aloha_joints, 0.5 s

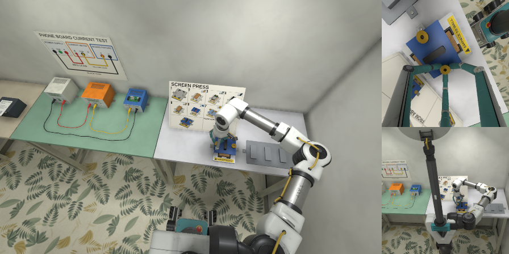R joints 90 38 -92 94 -92 86 121, 529 -107 47, 0 0 -100, -42 91 1, 21, tips 0 -17 198, 14 10 199, -15 8 199. Torso joints 339. Base. Camera 83 -1 998, 50 5 -87, 10 -100 0
[1.578, 0.671, -1.613, 1.640, -1.605, 1.507, 2.112, 0.12, 0.000, -0.017, 0.198, 0.014, 0.010, 0.199, -0.015, 0.008, 0.199, 0.339, 0.000, 0.000, 0.000]

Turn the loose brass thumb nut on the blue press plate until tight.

[1.585, 0.670, -1.619, 1.638, -1.597, 1.508, 1.686, 0.16, 0.000, -0.020, 0.198, 0.016, 0.011, 0.199, -0.017, 0.010, 0.199, 0.340, 0.000, 0.000, 0.000]
